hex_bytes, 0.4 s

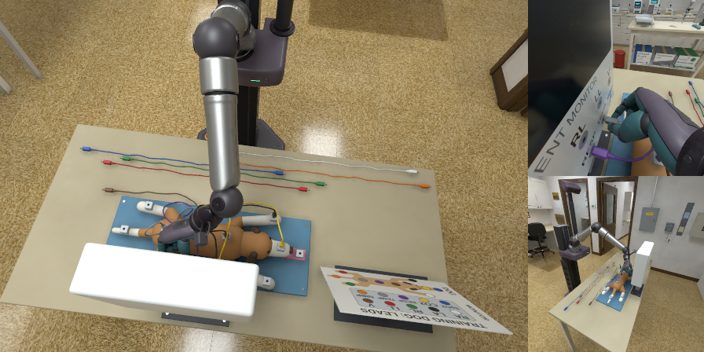R -184 868 171, -12 81 -57, -98 0 19, 0, tips 16 37 124, 16 59 125, 7 45 63, -11 43 56, -22 42 51. Base. Camera 1079, 5 90 44, 100 -5 0

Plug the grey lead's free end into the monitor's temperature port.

83E7C9839800800800FE98008008008008008008008008008008008008008008007FC7FF7FD
